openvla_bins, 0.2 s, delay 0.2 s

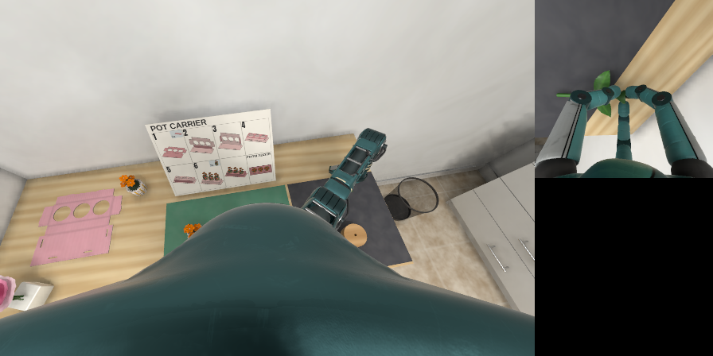R 281 -20 827, -20 9 98, -26 -96 4, 14, tips 0 -15 152, 10 6 152, -17 10 153. Base. Camera 778, 0 -45 -89

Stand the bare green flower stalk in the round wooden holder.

136 123 116 156 123 157 0 128 128 128 129 129 128 129 129 128 128 128 128
